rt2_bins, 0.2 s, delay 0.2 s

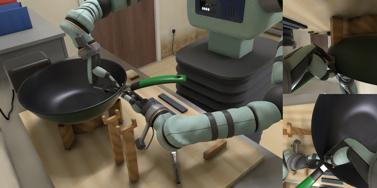R 507 -33 1018, -42 78 -46, 44 -27 -86, 0, tips 12 35 104, 18 40 105, 3 38 104. L 497 -22 1009, 35 -77 53, 64 61 47, 5, tips 15 -26 90, 15 -50 91, 5 -37 58. Base. Camera 832 484 1397, -52 -65 -56, -75 66 -7

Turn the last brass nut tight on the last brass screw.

0 128 128 128 128 128 128 254 128 128 128 128 128 128 128 128 128 128 128 128 128 128 128 255 128 125 128 128 132 127 128 128 130 128 128 128
